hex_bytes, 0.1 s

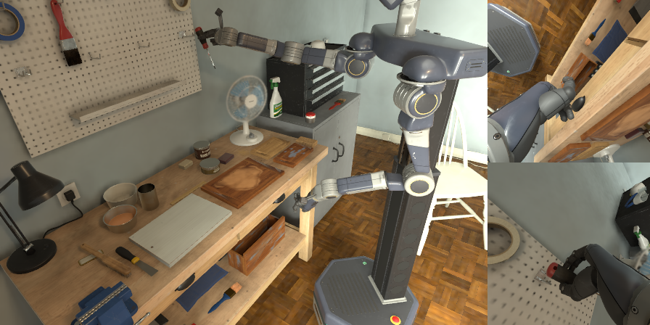R -211 256 1626, -88 18 43, 44 -1 90, 27, tips 14 24 124, 24 67 125, 7 66 125, -10 43 56, -22 42 51. L 173 882 1168, -51 14 85, -7 -99 12, 0, tips 54 -89 73, 20 -35 108, 5 -38 105, -16 -134 108, -35 -118 92. Camera 1057, -3 51 86, 100 7 0

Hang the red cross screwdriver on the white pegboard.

7FA8098177F5807815DEE7FC7EF80C80080080080080C80B800800800800800800800800800800800800FFF800800800800800800800800800800800800800800800
